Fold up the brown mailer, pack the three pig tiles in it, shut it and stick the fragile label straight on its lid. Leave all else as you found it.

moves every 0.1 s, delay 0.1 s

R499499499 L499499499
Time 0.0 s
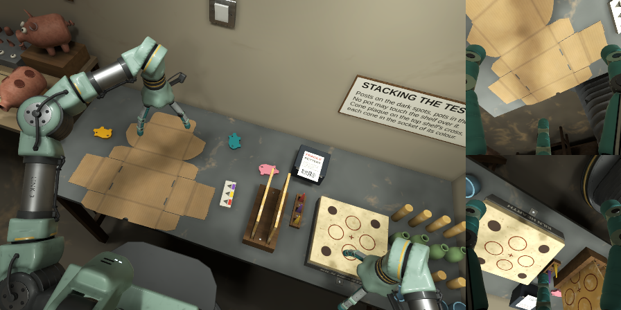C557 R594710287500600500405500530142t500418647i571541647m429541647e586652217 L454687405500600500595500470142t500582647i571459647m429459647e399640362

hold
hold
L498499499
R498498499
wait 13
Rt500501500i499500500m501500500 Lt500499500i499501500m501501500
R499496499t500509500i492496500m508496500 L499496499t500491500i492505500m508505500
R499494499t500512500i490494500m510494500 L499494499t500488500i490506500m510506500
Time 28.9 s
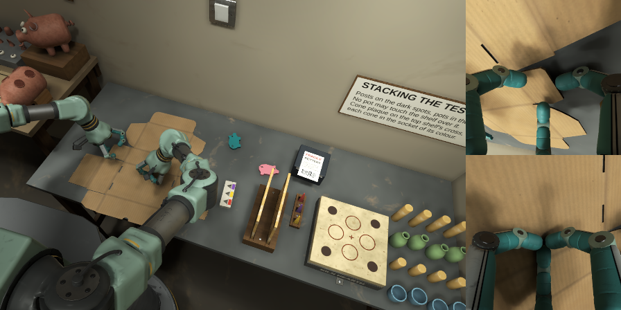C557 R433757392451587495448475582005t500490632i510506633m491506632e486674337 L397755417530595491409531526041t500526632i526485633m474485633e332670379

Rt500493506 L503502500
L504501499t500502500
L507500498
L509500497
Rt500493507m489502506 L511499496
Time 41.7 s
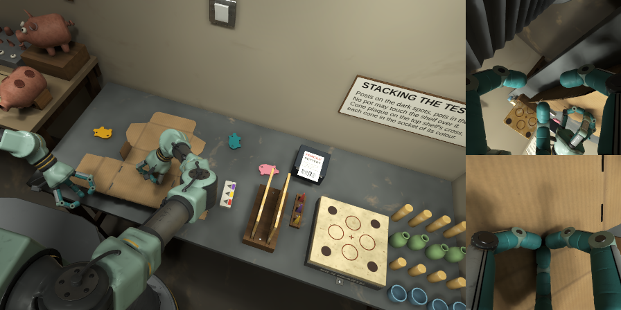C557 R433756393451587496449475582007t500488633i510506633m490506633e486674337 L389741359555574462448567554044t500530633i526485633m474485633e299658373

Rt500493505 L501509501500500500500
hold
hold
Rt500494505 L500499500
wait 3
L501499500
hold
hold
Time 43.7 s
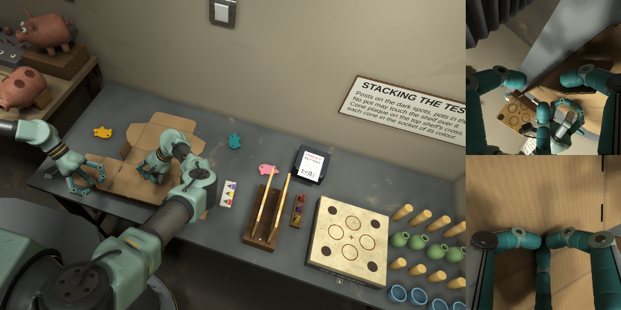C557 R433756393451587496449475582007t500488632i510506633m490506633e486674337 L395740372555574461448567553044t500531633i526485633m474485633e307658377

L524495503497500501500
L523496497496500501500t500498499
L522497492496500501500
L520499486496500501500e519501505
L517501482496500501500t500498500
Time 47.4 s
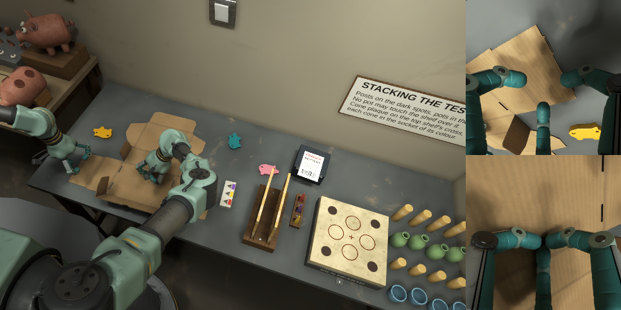C557 R433756393451587496449475582007t500488632i510506633m490506633e486674337 L369751399519598494406520527044t500531632i526485633m474485633e310648380

L502512500
hold
hold
hold
L505500498500500499500t500500501
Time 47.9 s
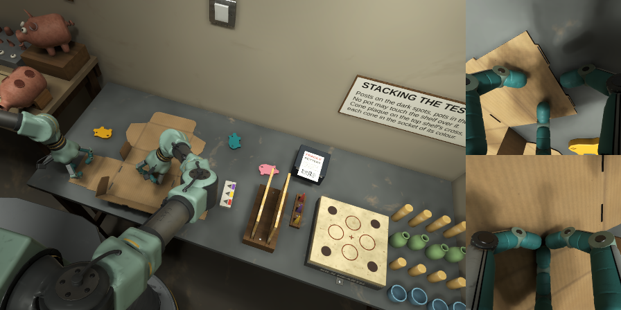C557 R433756393451587496449475582007t500488632i510506633m490506633e486674337 L370757399519598495406520527044t500530632i526485633m474485633e311652380

L509500496499500498500
L510500496499500497500
L508500497t500500501
L507501497
L507501497499500498500t500497500
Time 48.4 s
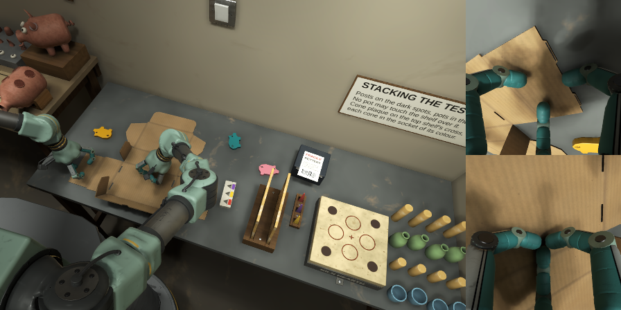C557 R433756393451587496449475582007t500488632i510506633m490506633e486674337 L372756398521598494406522527046t500533633i526485633m474485633e312652380

L506499497499500496500t500495500
Rt500495504 L506497497498500495500
L506495498498500493500t500493499
L506493498497500493500t500492498
L507491497497500493500t500490497
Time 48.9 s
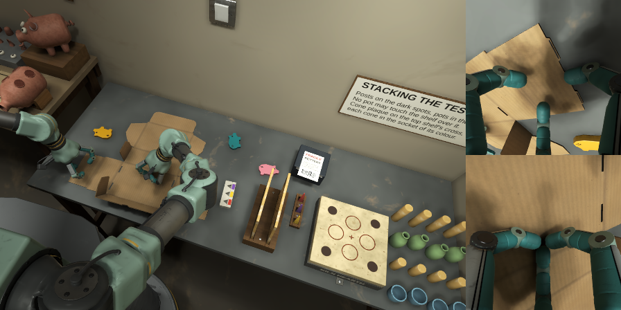C557 R433756393451587496449475582007t500488632i510506633m490505633e486674337 L372755398526596493407527527047t500536635i526485633m474485633e310653379

L507489497498500493500t500489496
L508488497498500493500t500488495
L509488496498500494500t500487495
Rt500496504 L511488496498500495500t500486494
Rm487507509 L512488496498500496500t500486494
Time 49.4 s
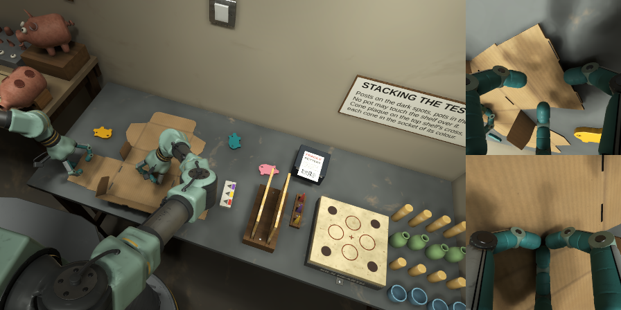C557 R433756393451587496449475582007t500488632i510506633m490505632e487674337 L372751398534594491410535526047t500535635i526485633m474485633e305652377

Rt500497504 L513489495498500496500t500485494
L512489496
L504492498500500499500t500487496
L495498501501500502500
L489516503501500505500t500495501
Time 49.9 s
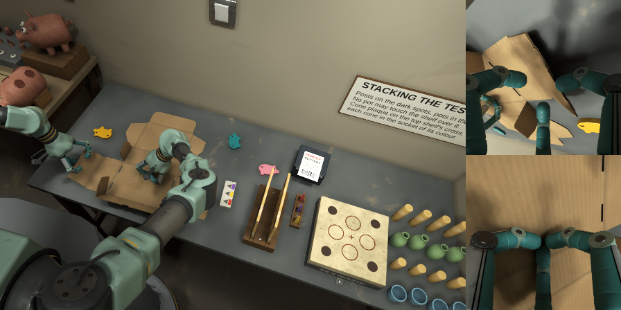C557 R433756393451587496449475582007t500488632i510506633m490506633e487674337 L373746397535593491410536526038t500521628i526485633m474485633e303650377

L487530504502500506500t500503503e510514501
L490530502t500509504e512514502
L495519501501500502500t500510504e508509501
L501507500
L504502499t500503501
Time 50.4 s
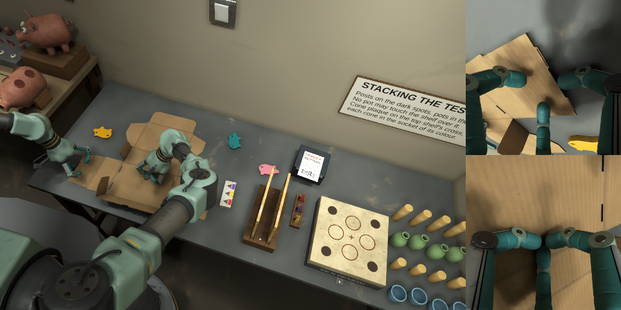C557 R433756393451587496449475582007t500489632i510506633m490506633e486674337 L369756399530595492408531526042t500528632i526485633m474485633e306654377

L505501499t500502501
L507501498
Rm486506509 L510501497t500501500
L511500496
L511497495499501498500
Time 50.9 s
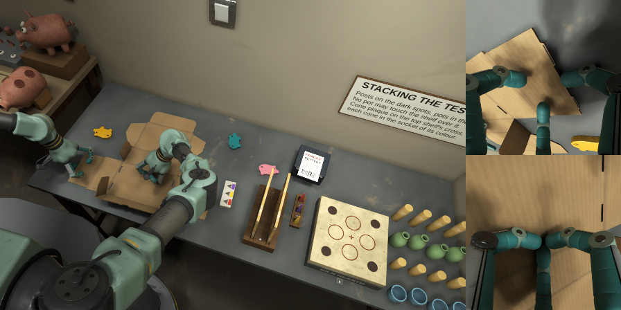C557 R433756393451587496449475582007t500489632i510506633m490506633e486674337 L372756398529596493408529526045t500532633i526485633m474485633e307654378

L512494495498500497500t500498500
Rm486506509 L512487495498500495500t500495500
L513479496498500494500t500492499
Rm486506509 L515471495498500494500t500489498
L519466494498500493500t500487497
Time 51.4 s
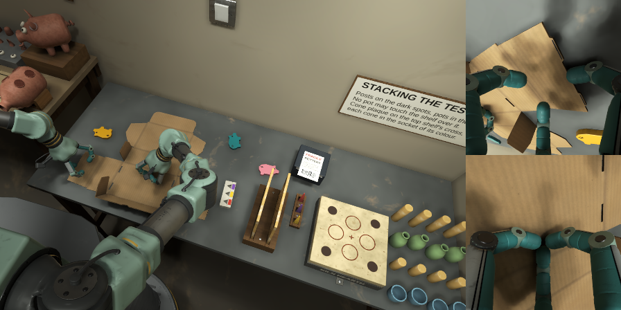C557 R433756393451587496449475582007t500488632i510506633m490506633e486674337 L374751397533594491409534526049t500538635i526485633m474485633e306652378

L524463492497500492500t500486497
L528463490497501491500t500487497
L531463490497501492500t500491498e503484504
L531463490497500493500e506484505
L534467489497500493500t500499500e510486506
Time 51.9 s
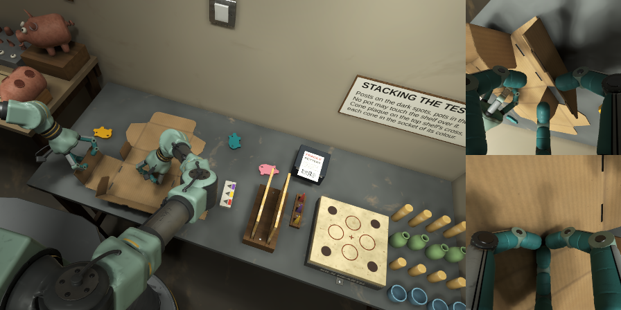C557 R433756393451587496449475582007t500488632i510506633m490506633e486674337 L386733394544589488414545525040t500524631i526485633m474485633e305644379

L537472488498500494500t500501501e513492506
Rt500496505 L538479488498500494500t500502501e518496507
L538484488498500494500t500503501
L536490489498500494500t500503501
L533494489498500495500t500503501
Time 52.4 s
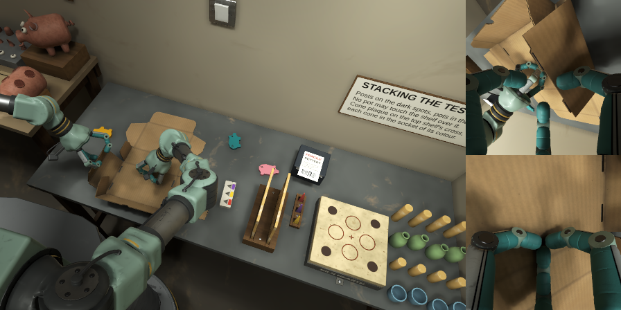C557 R433756393451587496449475582007t500489632i510506633m490506633e486674337 L402723389551585486419553523041t500526632i526485633m474485633e310641382

Rm486505509 L528498491499500496500t500503501
L523500493499500497500t500503501
L514501496
hold
Rt500495504 L501501500500500499500t500502500
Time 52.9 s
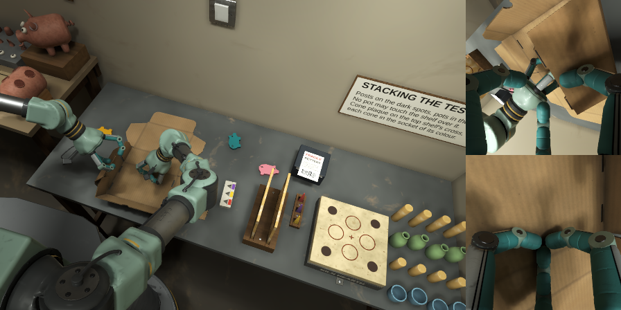C557 R433756393451587496449475582007t500489632i510506633m490506633e486674337 L413723386555582484421557522044t500530633i526485633m474485633e318644384

hold
hold
Rm486505509 L488488504
L479474507
L482459506t500500501e478474496
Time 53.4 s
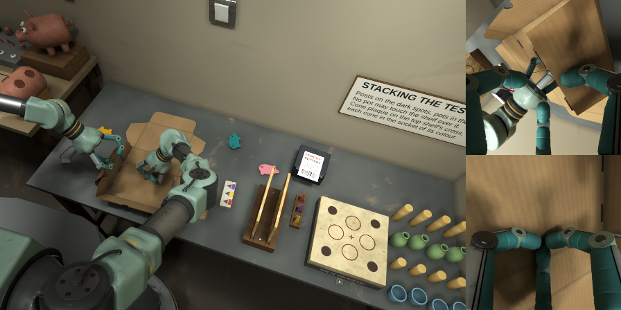C557 R433756393451587496449475582007t500488632i510506633m490506633e486674337 L410721387556582484422558523045t500532632i526485633m474485633e317644383

L496456501e493469500
L516472496498500503500t500499501e518478506
R499510496 L530495494496500506500t500499500e538489511
R502496494 L530516497493500511500
R506480491499498501500t500491504i504502500m481507508 L521527502491499515500
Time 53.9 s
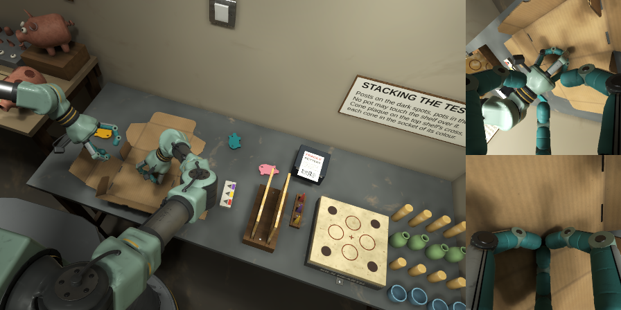C557 R433756393451587496449475582007t500488633i510506633m490506633e486674337 L414709386552583482419555521044t500531633i526485633m474485633e317633384

R509469487500492500500t500482502i511506500m473512505 L513532504489499518500
R510463484501486499500t500483498i516509500m475512498 L510532503489499519500
R510466481501481498500t500490497m495505494 L509532503490499519500
R510470480501479497500m506500494e509478502 L510534503490499518500
R511473480501478497500i503502500m510497496 L511538504492499515500e552539491
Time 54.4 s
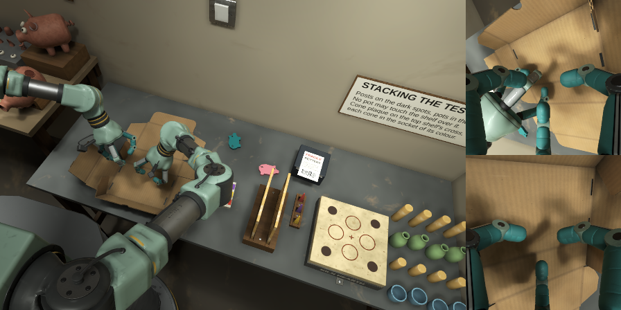C557 R438743386455588486432476569049t500469633i525514633m467518635e496665336 L420726389525590465405531511044t500531633i526485633m474485633e345641387

R510474480501478497500t500501499 L512544505494499511500
R510477479502479498500 L513551505497499506500
R508481476503480499500 L513554505e540555477
R506486471508482502500 L511548503e535550476
R505491466512485505500 L508539502501500500500
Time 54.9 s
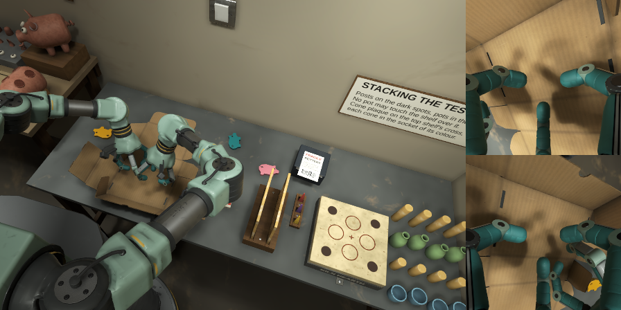C557 R443733376463590478413474542045t500470633i526515633m473515633e503658333 L426749391517590459403522508044t500531633i526485633m474485633e364663379

R505494462515487508500 L504527501
R504496461516488509500 L502519499
R504497461517488509500 L500510499
R503498462517488509500
R504499463516488509500 L498506498
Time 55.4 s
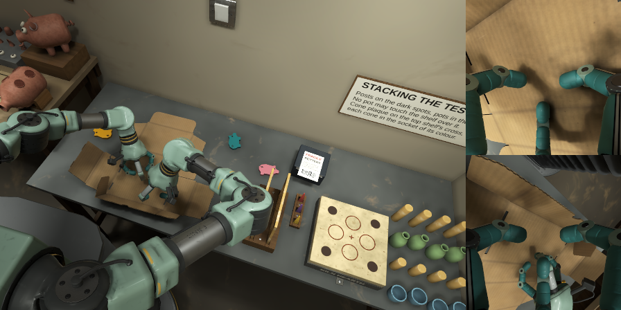C557 R445732360454589491412456517045t500470633i526515633m473515633e516661317 L427756392516590460403521508042t500529631i526485633m476485631e371669375

R504499464516488509500 Lm497500502
R504499463516488509500 Lt500502503
R504499463516488509500 Lm496499503
R504500465516488509500 Lt500503504m495499503
R503505469515489509500
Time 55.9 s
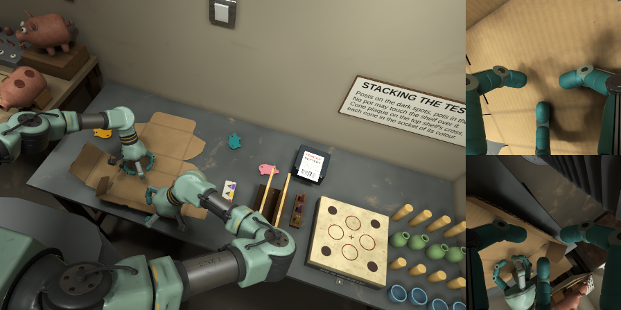C557 R448731342441581504420442485045t500470633i526515633m473515633e528665290 L427756392516591461403521508042t500529631i526485633m476485631e371669374

R503521478511492507500 Lm494499504
R502538488 Lt500504505
R502542500 Lm493499504
R502535507 Lm493499504
R502520507 Lt500505505m492499504
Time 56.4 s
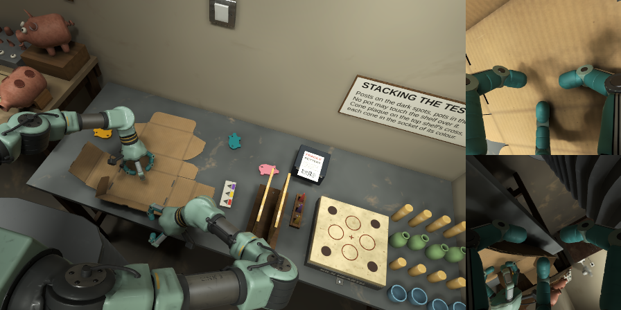C557 R449744337435576507425439474045t500470633i526515633m473515633e528670282 L427756392516591461403521508041t500529631i526485633m476485632e372669374

hold
Lm491499504
R499499500 Lt500506505
hold
Lt500506505m490498504
hold
R499499501 Lm489498504
R499499502 Lt500506505
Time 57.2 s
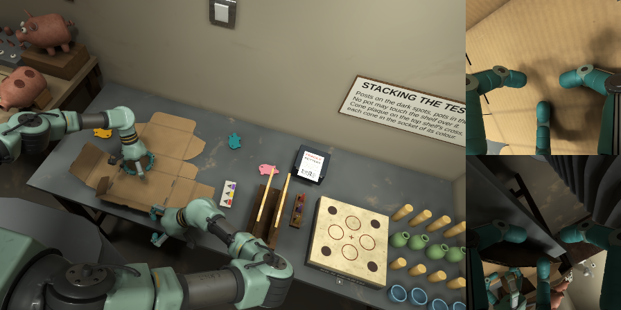C557 R450747338435576507425439474045t500470633i526515633m473515633e526673283 L427756392516591461403521509042t500529632i526485633m476486632e372669374

Lt500507506
Lm489497505
hold
Lt500507505
hold
R500497504 Lm490497504
R501492512
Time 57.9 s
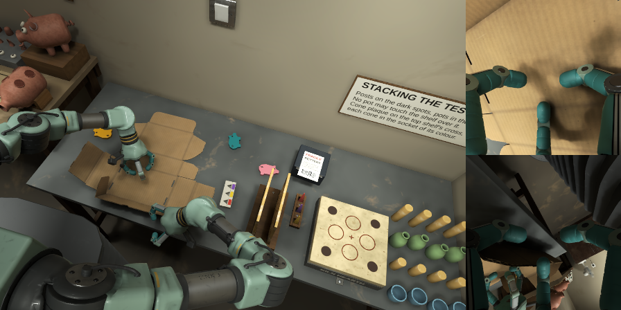C557 R450747338436576507425439474045t500470633i526515633m473515633e526673284 L427756393516591461403521509043t500530633i526485633m474486633e372669374

R504488518498500501500 L497508497t500507504
R505486519494500502500 Lm490496504
R507487519492500503500
R506489521491500503500e496494525
R506491523492500502500
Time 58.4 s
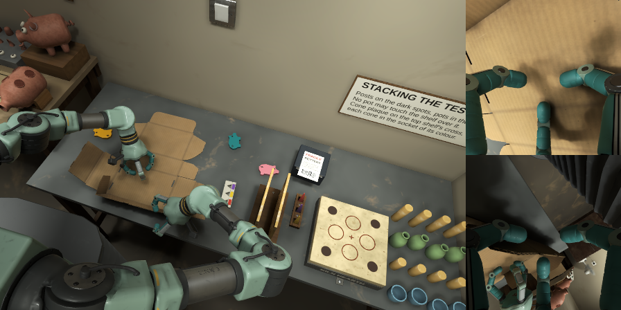C557 R451743345434575503426436477045t500470633i526515633m473515633e525672289 L427756393516591461403521509043t500530633i526485633m474486633e372669374

R503492524 Lt500507504
R499493524
R494494523499500500500 Lm489495504
R489494521498500501500
R484495518498500501500
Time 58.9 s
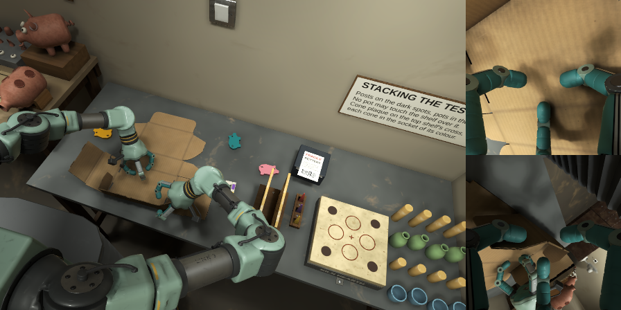C557 R452740356432574497428433483045t500469633i526515633m473515633e521671301 L427756393516591461403521508043t500530633i526485633m474486633e371669374

R479495514497500501500 Lt500507504
R477496508496500501500
R475497503496499501500
R474500497496499501500
R475502493496500501500 Lm489494504
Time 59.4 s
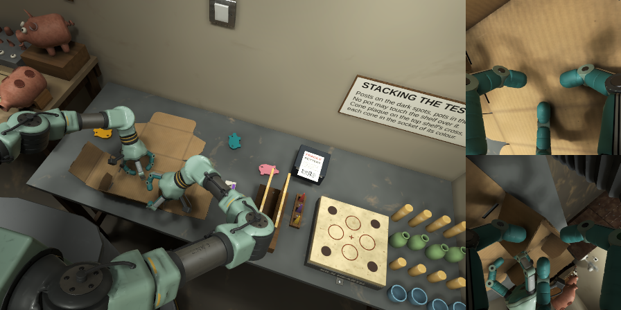C557 R442738360431572493429431486045t500469633i526515633m473515633e517672309 L427756393516591461403521508043t500530633i526485633m474486632e371669374

R477505490496500501500
R480507488
R482509487499500498500t500501501
R485510488500500497500
R489510490500500495500t500500502
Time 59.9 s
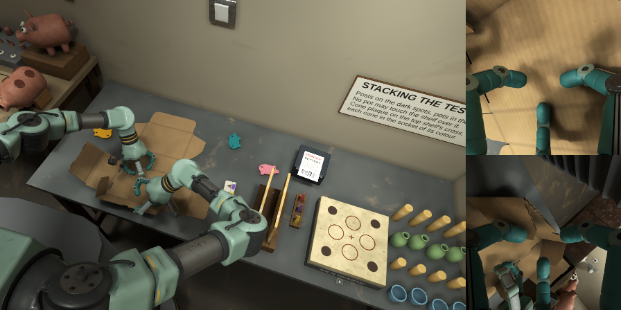C557 R434741356431572490429430489045t500470633i526515633m473515633e515675310 L427756393516591461403521508044t500530632i526485633m473485632e371669374

R496503496 Lm490495505
R503492505t500499501
R509479512e505483507 Lm490496505
R510468513 Lt500508505
R506471508503500497500t500499500
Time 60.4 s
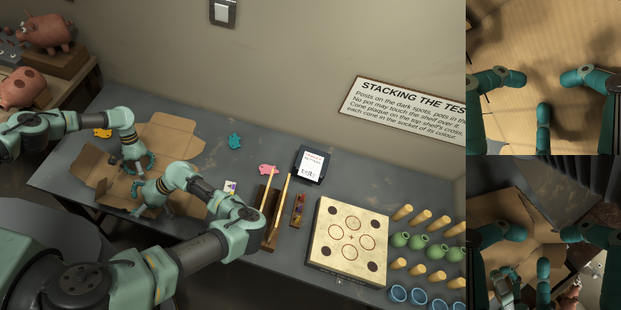C557 R433739356434575490426434489045t500470634i526515633m473515633e516671312 L427756393516591461403521508044t500530632i526485633m473484632e372669374

R498484502508501494500
R492497498512501491500t500500499 Lm491496505
R489503496514501490500
R489504497514501489500t500501499
R488504497514501490500t500500499
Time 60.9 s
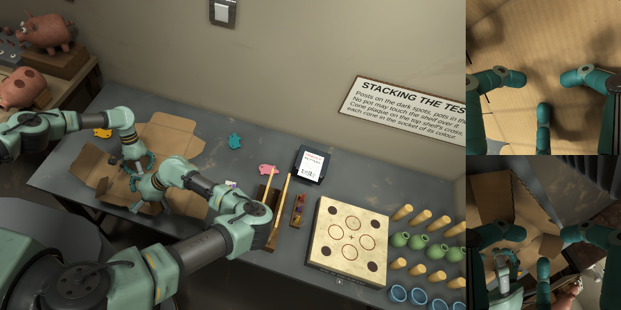C557 R432734357443582503419445480045t500470633i526515633m473515633e517668311 L427756393516591461403521508044t500530633i526485633m473485633e372669374

R488504497514501490500t500500499 Lt500508504
R488505496514501490500
R491506496514502489500
R493509495513503489500 Lm491496505
R496512494513504489500
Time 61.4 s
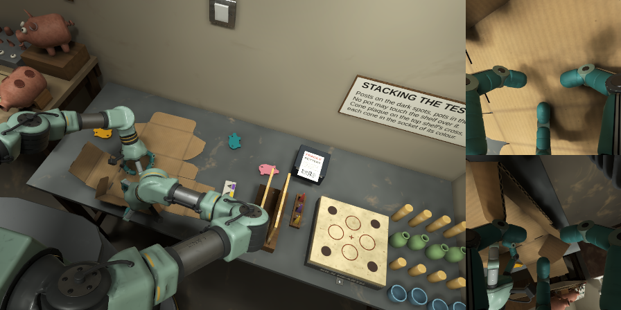C557 R428736355456587521412462472045t500470632i526515633m473515633e515672311 L428756393516591461403521508044t500531633i526485633m473485633e372669374

R497513494513504490500
R499514495512504490500 Lt500507504
R499513497511504491500
R500512499510504492500 Lm492496505
R500512501509503492500
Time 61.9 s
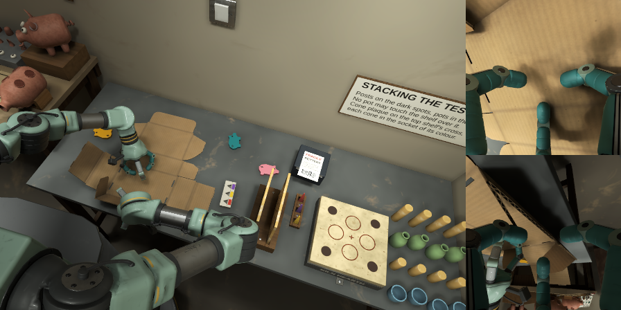C557 R428742354471587541406482472044t500471632i526515633m473515633e510683307 L428756393517591461403521508044t500531633i526485633m473485633e372669374

R502509506509503491500t500497502
R504505514508503490500
R507500521507504491500t500494505
R509494527506503493500t500491506
R511492527505502495500t500490507
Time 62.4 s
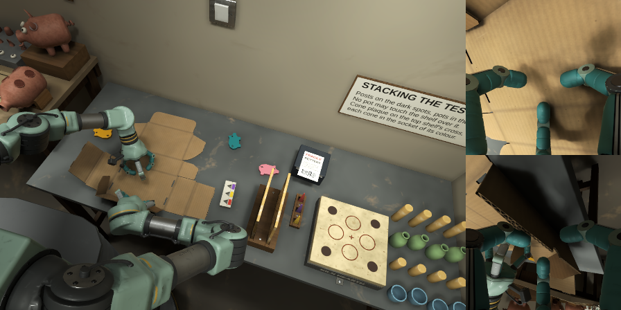C557 R429743358486582555403500476041t500475629i526515633m473515633e504690308 L428756393517591461403522508044t500530633i526485633m473485633e372669374

R511492526505501497500t500490506
R508495519504501499500t500492504
R504497511t500496502 Lt500506505
Rt500502499i497498499m503498499
Rt500507496i494496497m506497497
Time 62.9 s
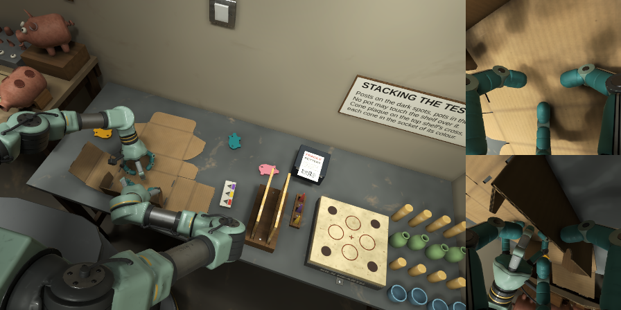C557 R432741367490579561403505478049t500464636i527516633m473515633e504688310 L428756393517591461403521508044t500531633i526485633m474485633e371669374

R500499501t500507496 Lm492496504
Rt500503498i501500500m498501500 Lt500507504
Lm493496504
Ri504502502m496502502
R499499499
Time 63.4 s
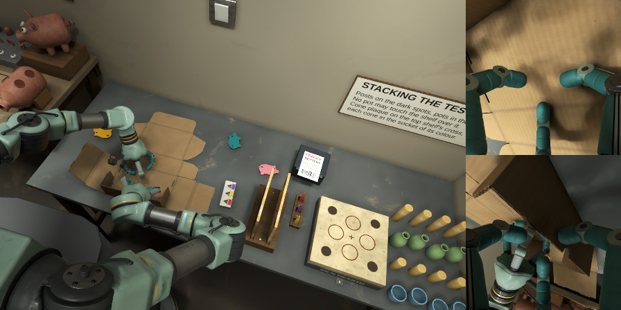C557 R432741368490579561403505478042t500470632i525514632m476514632e504688310 L427756393516591461403521508044t500530633i526485633m474485633e372669374

R497490492 Lm493497504
R495478484
R498470485498501500500
R504468493495503502500i499500500e506485511
R511476502490507504500 L497500494500502500500
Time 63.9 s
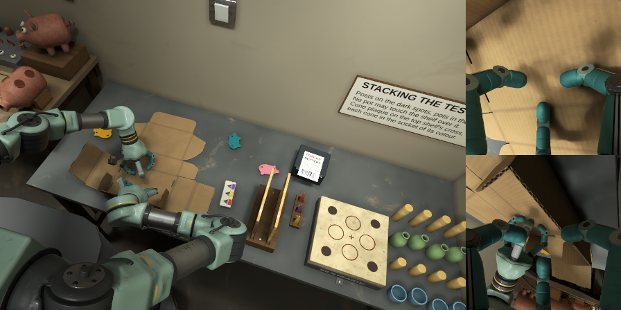C557 R432733363490580560402504478045t500470632i527516633m474515633e505686311 L427756393516591461403521508044t500530633i526485633m474485633e372669374

R515487505486509506500 L496490491502504500500t500507503
R518495507484510507500 L495487489505508500500m494497503
R519497506484511507500 L495489490509512500500t500498499i497502499m501500500
R519498505484511507500 L494493491513515501500t500490495i492505496m512506494
R519498505484511507500 L494497492515516501500t500495497i501500500m503501498
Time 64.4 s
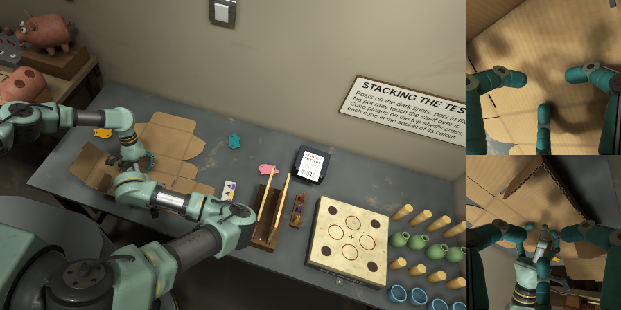C557 R439729365490589544401493492044t500470632i527516633m474515633e509678314 L426753390512593466403519518052t500536636i525485633m468482636e365664379

R520499506484511507500 L493499493515516502500t500498498i500500499m502501499e499485504
R520500507483511507500 L493501494514516502500i505497502m499499500e503485503
R519501508483511507500 L493501495514516502500
R519501509484511506500 L494503495514516501500
R520502511485510506500 L494505495513514501500
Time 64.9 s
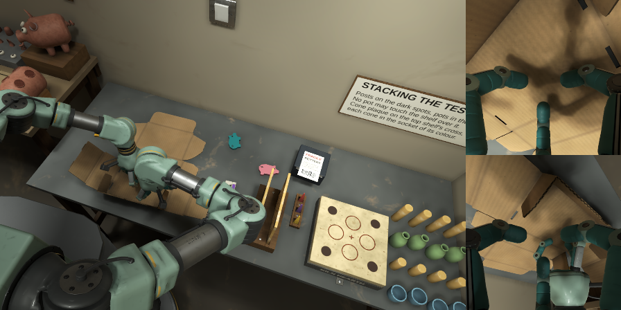C557 R448729368486597521402483512044t500470632i527516633m474515633e513670315 L424753388503599486411509545044t500530632i525486632m474485633e364656381

R523504515487508505500 L494510494510511501500
R528510523491506504500 L495513496506506501500
R533516532 L497514498503503500500
R535521538 L498510499
R535523540
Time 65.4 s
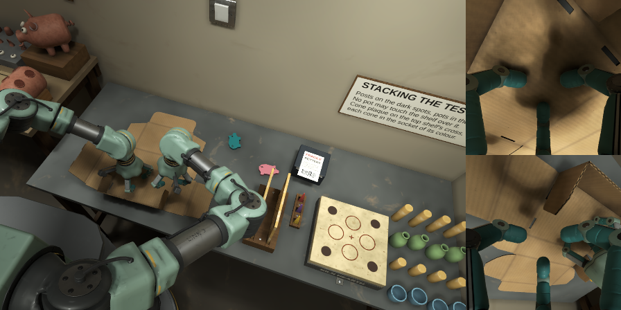C557 R459733377480598505406480527044t500470632i526516633m474515633e513667318 L422758387500600500419500559044t500530632i526485632m474485632e366656381

R533527539 Lt500500501
R530531537
R520535527 Li499500502m499499502
R509537515 Lt500500502
R501533505
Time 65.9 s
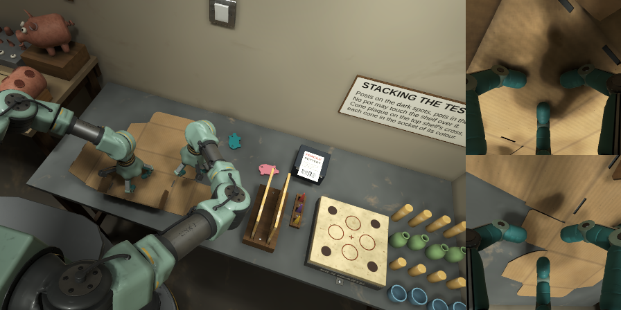C557 R474748395480598505406479527044t500470632i526516633m474515633e501674326 L422758387501600500419500559044t500530632i527485631m474485631e366656381

R498525501 Li499499503m498499502
R499514500 Lt500500502
Lm498499502
hold
Lm498499502
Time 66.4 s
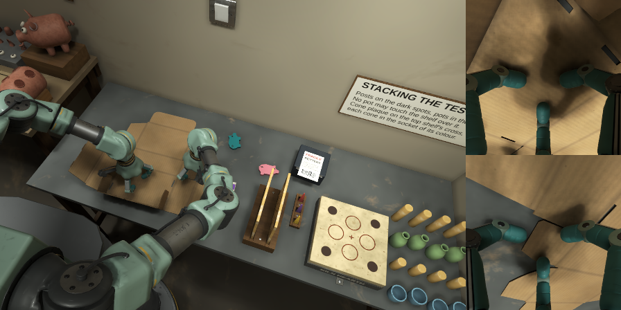C557 R474757396481598505406480527044t500470632i526516633m474515633e498678327 L422758387500600500419500559044t500530632i526485632m474485632e366656381

Lt500501502i499500503m498499503
hold
Rt500500501
R499499499 Lm497499502
hold
Li500499503
Rt500499500 Lm497498502
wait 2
R495499501501500501500 L497511499
R491500503501500502500 L497514499m496498502
R490500504
R492500503500500502500 L497514499t500501502
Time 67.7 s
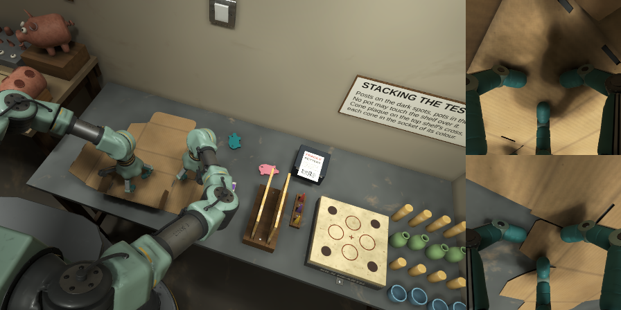C557 R472757396480598506406479527045t500469632i526516633m474515633e497678327 L422758387501600500419500559044t500530632i526485632m474485632e366657381

R493500503501500502500 Lm496498503
R493500503501500503500
R494498502501500504500
R494496502501500505500t500504501 Li500499504
R494495502502499506500t500505500 Lt500501503
